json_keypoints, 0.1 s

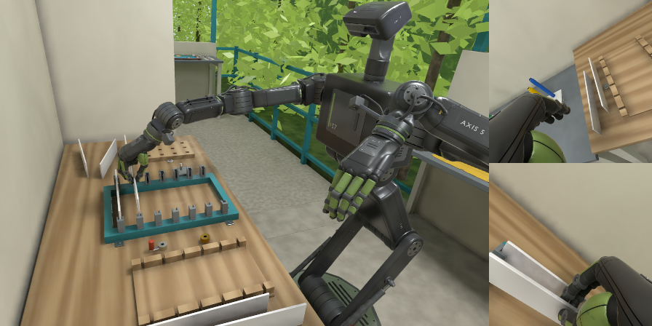R 732 -142 958, 5 -7 -100, 100 -2 5, 0, tips 15 38 124, 23 53 126, 6 54 125, -10 39 58, -22 42 51. L 349 339 1106, 0 0 -100, -97 -25 0, 96, tips 15 12 123, 21 -106 124, 4 -106 125, -13 -107 122, -28 -104 102. Base. Camera 768 747 1434, -37 -82 -43, -92 38 7
{"right": {"points": [725.7, -133.4, 1078.0, 721.3, -141.6, 957.9, 741.7, -142.1, 959.0], "thumb": [15.2, 38.0, 123.9], "index": [23.4, 53.2, 125.5], "middle": [6.4, 53.8, 124.5], "ring": [-10.1, 39.3, 57.6], "little": [-22.0, 41.6, 50.6]}, "left": {"points": [349.7, 338.8, 1226.0, 293.1, 324.3, 1106.2, 405.5, 353.2, 1105.8], "thumb": [15.0, 12.0, 123.1], "index": [21.1, -105.6, 124.2], "middle": [4.0, -106.2, 125.3], "ring": [-12.6, -106.9, 121.5], "little": [-28.1, -104.4, 102.2]}, "base": [0.0, 0.0, 0.000]}

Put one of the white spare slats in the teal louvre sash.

{"right": {"points": [725.8, -130.5, 1075.3, 721.7, -138.8, 955.3, 741.7, -139.2, 956.3], "thumb": [17.0, 50.5, 119.8], "index": [21.8, 46.2, 123.0], "middle": [6.2, 48.4, 121.8], "ring": [-10.3, 40.1, 56.9], "little": [-21.3, 40.8, 50.9]}, "left": {"points": [349.7, 338.9, 1225.9, 293.1, 324.4, 1106.1, 405.5, 353.4, 1105.7]}, "base": [0.2, -0.1, 0.000]}
